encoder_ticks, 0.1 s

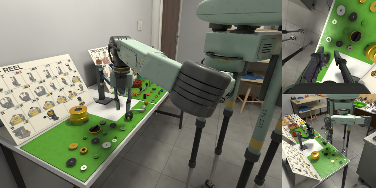R joints -33 103 75 124 71 94 30, 546 -200 103, 0 0 -100, 83 -56 0, 30. Torso joints 604. Base. Camera 791 367 431, -46 -79 -41, -87 50 1
1676,3221,2903,3461,2854,3122,2387,30,604,0,0,2048

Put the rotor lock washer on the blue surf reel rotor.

1642,3188,2955,3487,2911,3095,2397,30,604,0,0,2048
